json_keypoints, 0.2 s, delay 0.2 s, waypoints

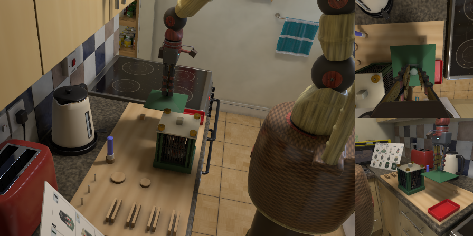R 581 -7 1116, -1 0 -100, 26 -97 0, 24. Camera 115 1074 1738, 30 -79 -54, -90 -42 11
{"arm": {"points": [582.1, -7.0, 1236.4, 575.5, 14.3, 1116.5, 586.8, -28.2, 1116.4]}}

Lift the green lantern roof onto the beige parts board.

{"arm": {"points": [647.9, 27.0, 1165.6, 644.3, 42.3, 1045.6, 652.5, 11.3, 1045.7]}}
